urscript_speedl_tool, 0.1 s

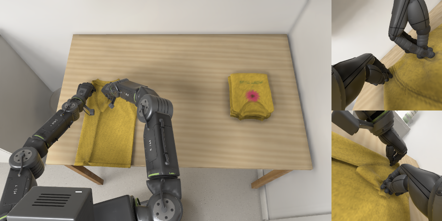R -306 1137 577, 0 100 0, -83 0 56, 0, tips 11 51 99, 18 36 103, 4 34 101, -10 38 102, -23 40 92. L -395 1137 623, 11 88 46, -20 47 -86, 0, tips 11 -47 100, 17 -38 104, 2 -38 105, -11 -38 102, -23 -39 91. Base. Camera 1952, -3 91 41, 100 4 0

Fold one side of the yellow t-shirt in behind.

speedl(in_tool([0.001, -0.009, 0.006, 0.00, 0.00, 0.00]), a=5) # right
rq_move(255) # right
set_thumb([0.000, 0.000, 0.000]) # right
set_index([0.000, 0.000, 0.000]) # right
set_middle([0.000, 0.000, 0.000]) # right
set_ring([0.000, 0.000, 0.000]) # right
set_little([0.000, 0.000, 0.000]) # right
speedl(in_tool([0.000, 0.000, 0.000, 0.00, 0.00, 0.00]), a=5) # left
rq_move(255) # left
set_thumb([0.000, 0.000, 0.000]) # left
set_index([0.000, 0.000, 0.000]) # left
set_middle([0.000, 0.000, 0.000]) # left
set_ring([0.000, 0.000, 0.000]) # left
set_little([0.000, 0.000, 0.000]) # left
set_base([0.000, 0.000, 0.00])
